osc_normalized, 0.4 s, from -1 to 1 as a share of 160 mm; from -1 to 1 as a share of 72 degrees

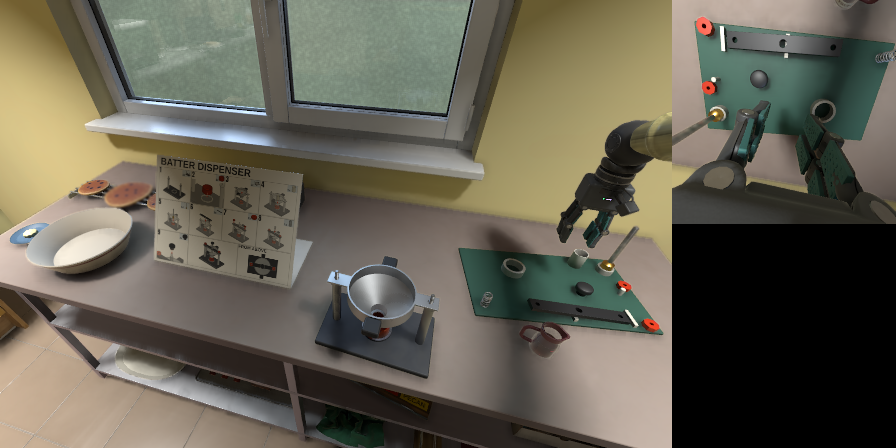R 873 -323 164, -1 0 -100, -2 100 0, 46. Base. Camera 131 28 663, 73 26 -63, 34 -94 0

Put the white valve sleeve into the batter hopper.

[0.369, -0.357, -0.264, 0.000, 0.000, 0.000, 0.18, 0.000, 0.000, 0.000]
